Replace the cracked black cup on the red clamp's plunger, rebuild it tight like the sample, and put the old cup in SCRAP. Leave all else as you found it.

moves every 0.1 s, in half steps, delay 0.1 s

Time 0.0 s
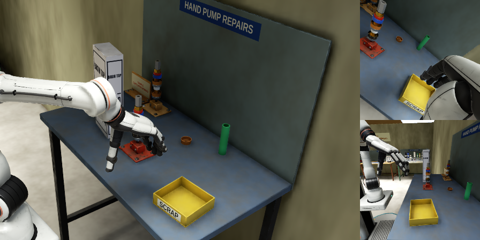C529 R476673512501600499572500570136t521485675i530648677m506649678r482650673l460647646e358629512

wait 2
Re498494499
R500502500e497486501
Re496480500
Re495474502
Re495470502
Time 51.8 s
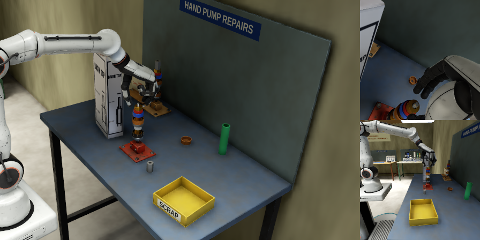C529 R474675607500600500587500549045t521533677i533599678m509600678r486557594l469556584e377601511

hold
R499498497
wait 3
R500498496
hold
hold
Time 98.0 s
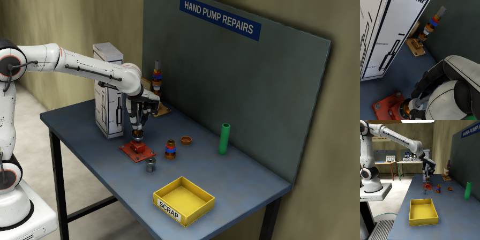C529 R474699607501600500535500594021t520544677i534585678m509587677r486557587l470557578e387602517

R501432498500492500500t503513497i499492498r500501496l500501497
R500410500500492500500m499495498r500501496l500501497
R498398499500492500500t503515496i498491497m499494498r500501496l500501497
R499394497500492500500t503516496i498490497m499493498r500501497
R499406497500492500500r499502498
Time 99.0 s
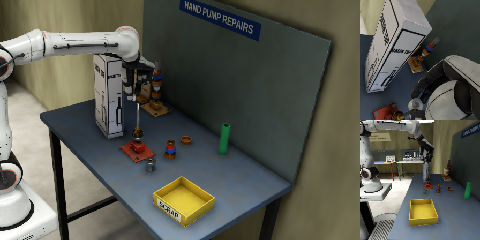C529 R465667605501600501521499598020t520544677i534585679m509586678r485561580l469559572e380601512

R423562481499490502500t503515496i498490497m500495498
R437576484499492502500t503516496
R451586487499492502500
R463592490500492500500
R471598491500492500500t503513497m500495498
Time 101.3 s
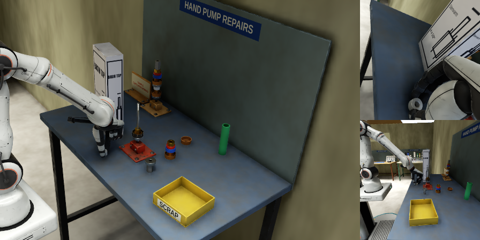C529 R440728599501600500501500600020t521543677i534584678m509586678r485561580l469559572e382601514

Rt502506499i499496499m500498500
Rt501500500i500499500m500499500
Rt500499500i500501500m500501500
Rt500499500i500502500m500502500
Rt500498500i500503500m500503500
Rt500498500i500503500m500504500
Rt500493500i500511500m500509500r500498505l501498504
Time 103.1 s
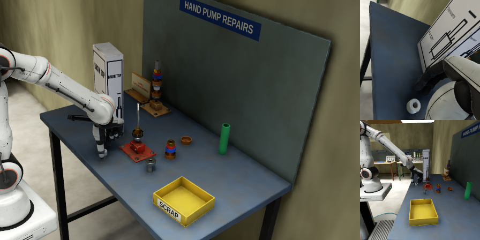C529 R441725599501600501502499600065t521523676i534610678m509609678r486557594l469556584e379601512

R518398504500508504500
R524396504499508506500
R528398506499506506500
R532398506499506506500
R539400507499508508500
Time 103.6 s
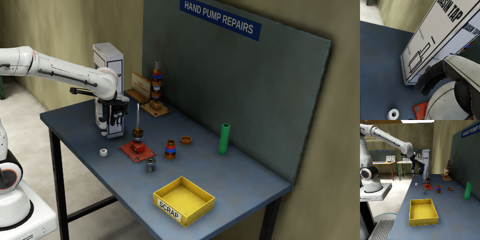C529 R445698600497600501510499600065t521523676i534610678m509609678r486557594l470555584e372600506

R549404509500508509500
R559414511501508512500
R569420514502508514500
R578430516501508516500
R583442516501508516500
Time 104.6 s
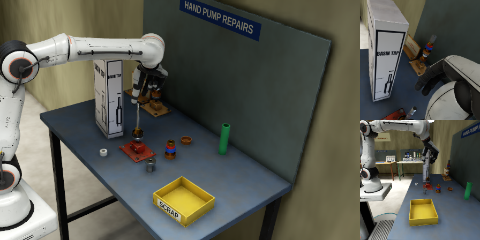C529 R475669606477597506524500597065t521523676i534610678m509609678r486557594l470555584e396604520

R496606498501508498500
R497606497501508498500
R497608497501508498500
R499596497501508498500
R498576499501508498500
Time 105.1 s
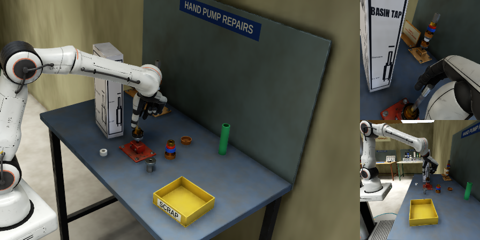C529 R475697606477597508531500595065t521523676i534610678m509609678r486557594l470555584e398605521

R496548498501506498500
R497520497
hold
hold
hold
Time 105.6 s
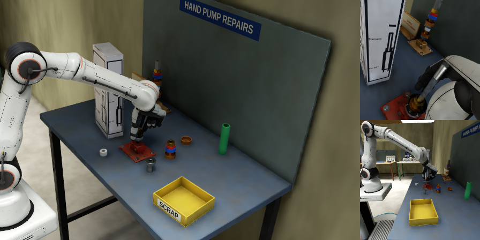C529 R475709606478597509535499594065t521523676i534610678m509609678r486557594l470555584e400606522

hold
Rt501503500i500497500m500497500
Rt501505500i500495500m500495500
R498498499i500494500
Rt500504500i500494500m500495500
Rt500503500i500494500m500495500
Rt500503500i500494500m500495500
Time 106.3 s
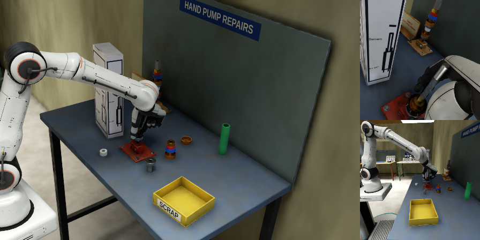C529 R475709607478597509535499594055t522528676i534604678m509604678r486557594l470555584e400605522

Rt500503500i500494500m500495500
Rt500503500i500494500m500495500
Rt500503500i500494500m500495500
Rt500504500i500499500m500495500
Rm499500500
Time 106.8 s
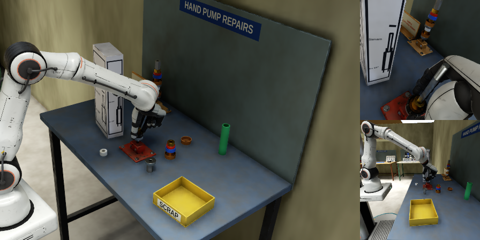C529 R475709607478597509535499594043t522532676i534596679m509597678r486557594l470555584e400605522

Rt499500500i499497499m500499499
Rt500505499i499493498m500496498r500500498l500500499
Rt500510498i499490498m500493498r500500496l501501496
Rt501514497i499490498m500492498r500500496
R499494497r500500496l501501496
R499486497r500500496l501501496
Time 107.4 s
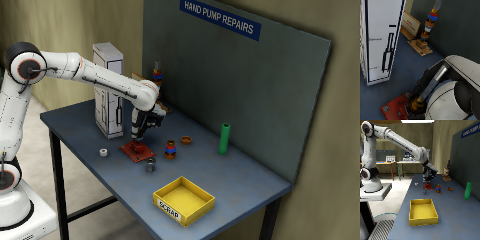C529 R475709607478597509535499594039t521534676i534594678m509595678r486557591l470556581e400605522

R499466497500496500500r500500496
R499442497500492500500m499493498r500501496l500501497
R499416497500490500500r500501496l500501497
R499398497500490500500
R501390498500490500500i499490498r500501496l500501497
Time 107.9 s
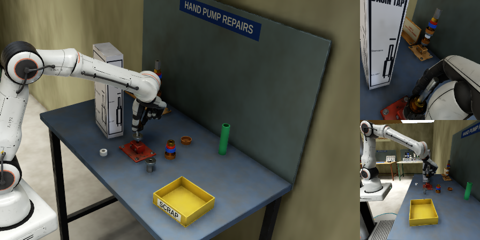C529 R475697607478597508531499595039t521534676i534594678m509595678r486558585l470558576e397605521

R501390498499490502500t502512498i499491498l500501497
R500394496499490502500t502513498r500501497
R503406493499490502500r499502498l500501499
R512436475499490502500t501512498
R525472454499490502500t501513497i498490497r499502499
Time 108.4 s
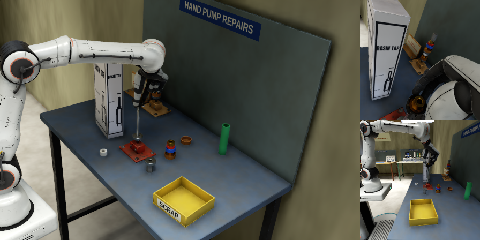C529 R475670606478597506522499598039t522534676i534594679m508594678r486559580l469559572e396604520

R539504434499490502500t501514497
R546524418499490502500i498491498
R549534410499490502500i499492498
R549540410499490502500
R548544414499490502500
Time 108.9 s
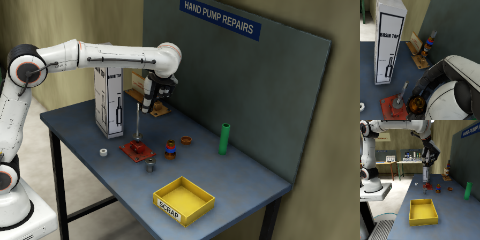C529 R485670588477597503513500599039t521534676i534593678m508594678r485560580l469560572e403606518

R548550414500488500500
R546554418498488499500
R545556420497490501500
R543556421497490501500
R543558421498490499500
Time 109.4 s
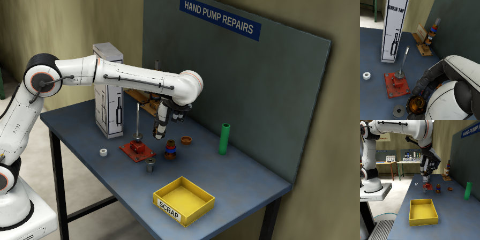C529 R498684565477597501503499600038t521534676i534593678m508594678r485560580l469560572e416611514

R542558422498490499500
R544558423500490500500
R543558421500490500500
R543558421498490499500
R542556422498490499500
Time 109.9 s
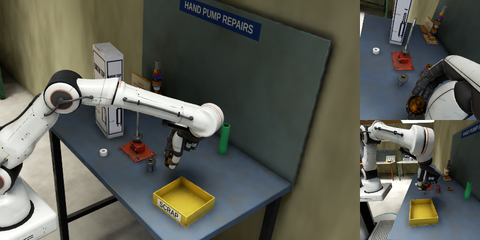C529 R510700544477597499493499600038t521534676i534593678m508594678r485560580l469560572e431621509

R540554426498490499500
R533546438498490499500
R522532455498490499500
R511514476
hold
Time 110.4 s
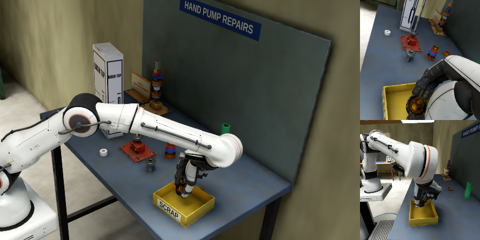C529 R520714526477597497484499599038t521534676i534593678m508594678r485560580l469560572e444635503

R497496501
R497496503498500499500
R497498501
R493506506
R490518508
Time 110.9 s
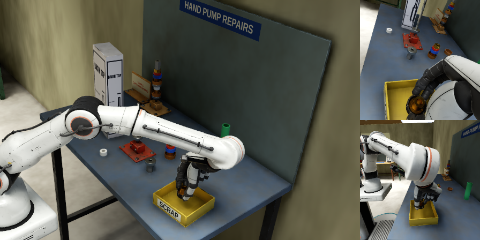C529 R521714524477597496484500599038t521534676i534593678m508594678r485560580l469560572e444635503

R492530507
R495536502
R496540500
R498536499
R498530499
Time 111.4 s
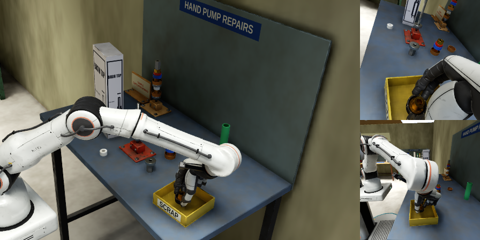C529 R520723526477597496484500599038t521534676i534593678m508594678r485560580l469560572e445636503

R498520499
R496508500
hold
hold
R498504499t501511498i499494499m501497500
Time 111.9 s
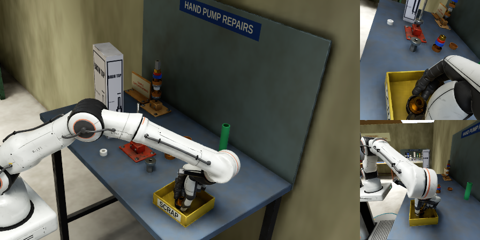C529 R520728526477597496484500599038t521533676i534593678m508593677r485560580l469560572e446637503

Rt500504500i500498500m500499500
Rt500499500i500501500m500501500
Rt500499500i500502500m499502500
Rt500499499m500503500
Rt500498500i500503500m500503501
Rt500495500i500507500m500509501r500499502l500499502
Rt500495500i500509500m500512502r501496504l500500504
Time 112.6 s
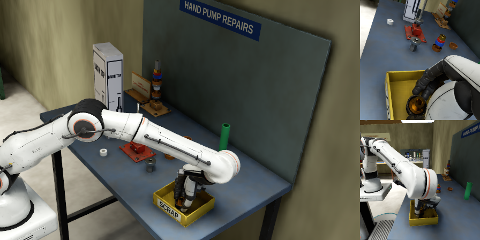C529 R520728526477597496484500599043t521530676i534595678m509594676r485560580l469560572e446638503

Rt500498500m500513502r500498508l500498505
Rt500502500m500512503r500499506l501497508
R496500500499500497500m501510503r500500504l501498505
R492488499503500488500i499500500m501509503r500500503
R490476498506500476500t500501500r500500503l501500502
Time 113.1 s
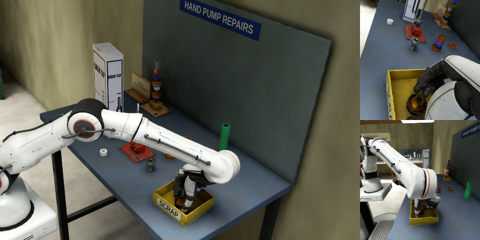C529 R520728526478597496484500599055t521528677i534604678m509604677r486558588l469556581e446637503

R489466495510500469500m500500501r500500503
R491468496510500469500m500494499r500500503l500500502
R493480497506500481500r500500503l500499502
Rm500495499
Rl501499501
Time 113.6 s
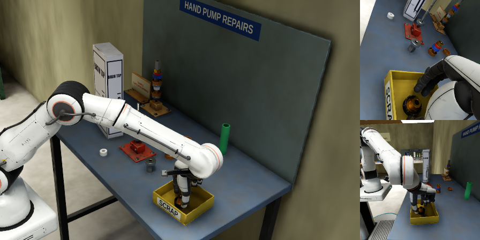C529 R519722525500600503484497599055t521529677i533604678m509606678r486557592l469556583e433624502

hold
hold
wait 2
R495496502
hold
R497498501
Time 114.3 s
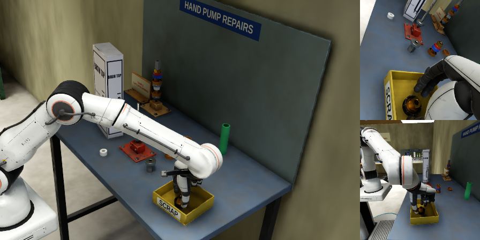C529 R519722525500600503483497599054t521529677i533604678m509604678r486557593l470555584e433623502

hold
hold
R497498501t500505500i500493500m500494500
R497498503t500511500i500488500m500488500
Rt500512500i500487500m500488500
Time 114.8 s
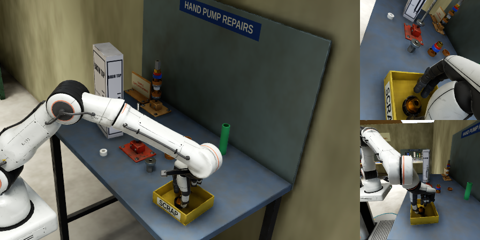C529 R519722526500600503483497599048t522531677i533600678m509600678r486557593l470555584e433623502

R498500504t500510500i500493500m500494500
R498500504t500503500i500497500m500497500
Rt500499500i500499500
R497498503t500503499i500497499m499496499r500500499l500500499
R497500503t500502500i500500499m500499500r500500501l501500500
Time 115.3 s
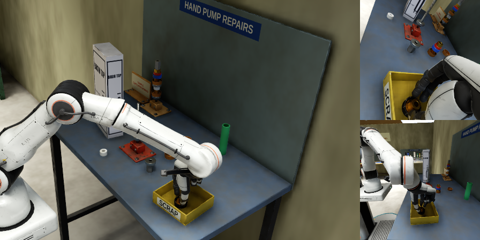C529 R519722526500600503483497599028t522541677i533590678m509590678r486557593l470555584e433623502

R497506501
R498510499i500501500l500500501
Rm500501500
R497500501
hold
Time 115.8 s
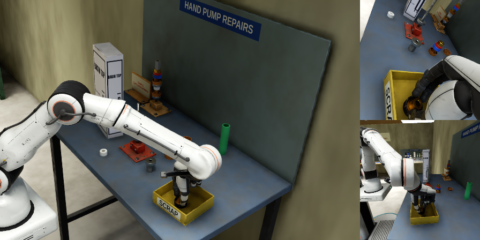C529 R519724527500600503483497599025t522543677i533590678m509590678r486557594l470555585e434624502

hold
Rt500503500i500498500m500497500
Rt500505500i500496500m500494500
hold
Rt499505500i500496500m500494500
Rt499500499i500496500m500500499
Ri500496500
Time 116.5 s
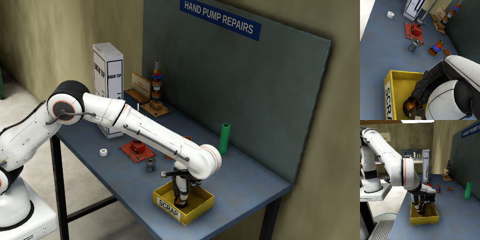C529 R519724527500600503483497599017t522546677i533586678m509584679r486557594l470555585e434624502

Rt500507498i500499499m500496498r500500499l501500499
Rt502514497i499498499m499493498r500500496l501500496
Rt502512498i499499499m499495499
Rt501511497i499496499m500495498r500500496l501501496
Rm500494498r500500496l501501496
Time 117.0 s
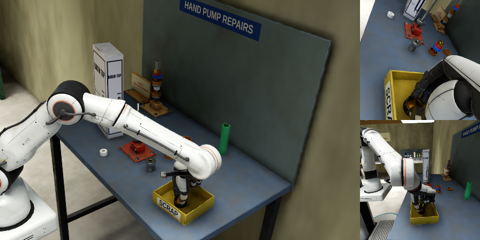C529 R519724527500600503483497599015t523549677i533586678m508584678r486557590l470556581e434624502

Rt499510497i499494498r500500496
Rr500501496l500501497
Rt499511497r500501496l500501497
Rt499512497r500501496l500501497
R498486499r499501496l500501497
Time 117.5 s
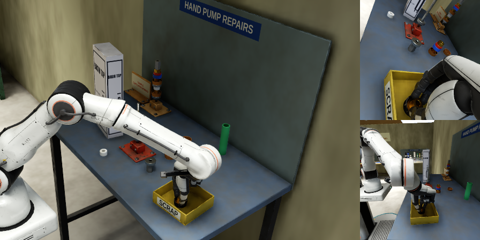C529 R519724527500600503483497599014t522548676i533585678m509583678r486558584l470557576e434624502

R498472499m500494497r499501497l500501497
R498464499t499513496m500493497r499501497
R497466501i499494498r500502498l500501498
R497478501t499514495m500492497
Rr500502499
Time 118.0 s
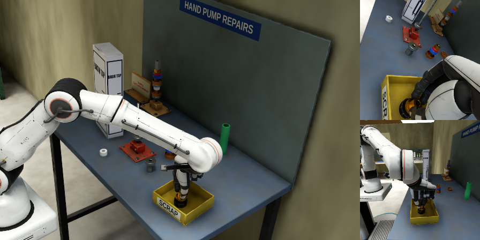C529 R519717527500600503483497599014t522549677i533585678m509583678r486560580l469559572e432622502

Rt499514496
hold
R497496503
R498484523500506500500
R502472549500512500500
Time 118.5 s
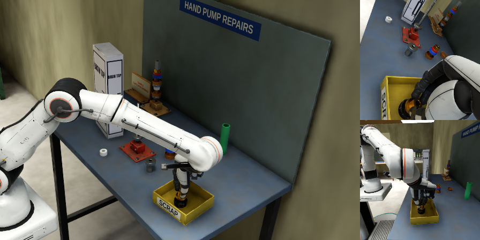C529 R519717527500600503484497599014t522548677i533585678m509583678r486561579l469559572e432622502

R502460573501514498500
R502454589501514498500
R502454597501512498500
R503462600501512498500
R504474603501514498500
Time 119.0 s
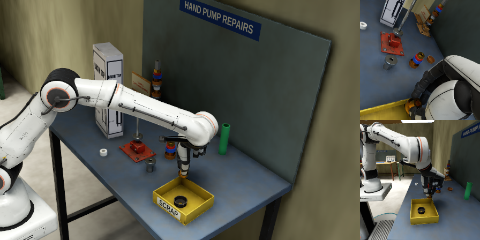C529 R521707549500600503496497600014t522549677i533585678m509583678r486561579l469559572e427618509

R504484603501514498500
R505496605501514498500
R503506605501514498500
R503512605503514497500
R504516603503514497500
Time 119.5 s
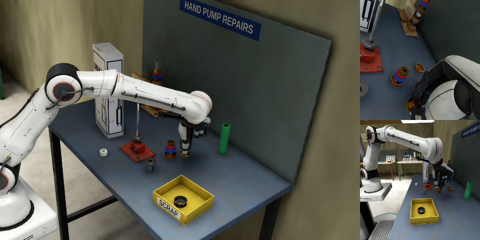C529 R523705578500600502510498600014t522549677i533585678m509583678r486561579l469559572e426618519

R504520603503514497500
R504522603502514496500
R504520603502514496500
R506520604502514496500
R506520604502514496500
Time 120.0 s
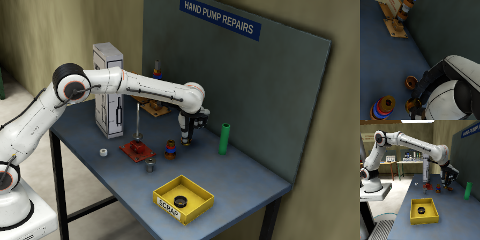C529 R524711606501600503522497597014t522549677i533585678m509583678r486561579l469559572e429623530

R505518601502514496500
R504514588503514497500
R503512565503514497500
R502506534
R500500511502504496500
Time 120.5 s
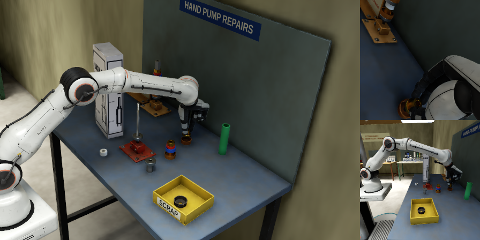C529 R526716629501600503534497594014t522549677i533585678m509583678r486561579l469559572e431631542

hold
Rt498514496m499491496
hold
hold
R501498498
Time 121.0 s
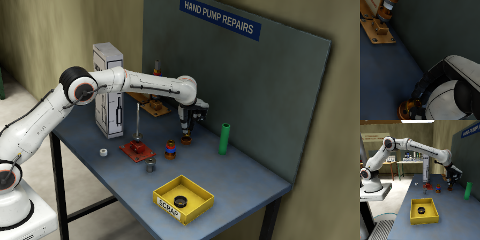C529 R526716629502600504535496593014t522549677i533585677m509583678r486561579l469559572e431631542

R502498496
hold
hold
hold
R497510497
R496522494
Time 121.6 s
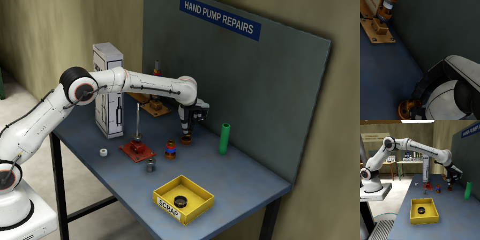C529 R526716629503600504535496593014t522549677i533584677m509583678r486561579l469559572e431631542

R496530494
R499530497
R498526499
R498516499
R498504499
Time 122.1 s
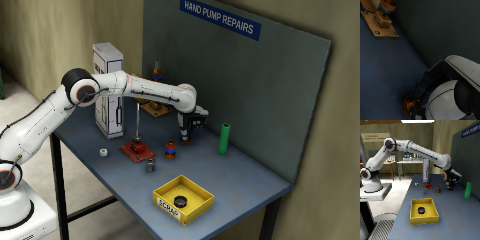C529 R526724629502600503535496593014t522549677i533584677m509583678r486561579l469559572e432632542

hold
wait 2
R498498499t499507498i500497499m500495498
Rt499500500i500499500m500499500
Rt500499500i500501500m500501500
Rt500499500i500502500m500502500
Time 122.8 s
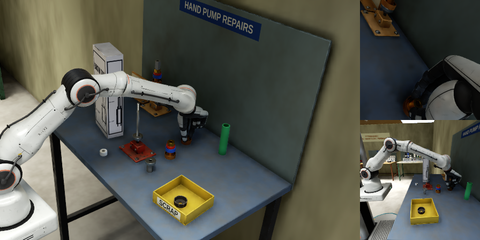C529 R526725629502600504535496593016t522547677i534585678m509584678r486561579l469559572e432632543

Rt500499500i500503500m500503500
Rt500498500i500503500m500503500
hold
Rt500498500i500501500m500502500r500499502l500499502
Rr500499505l500498505
Rr500498505l501496506
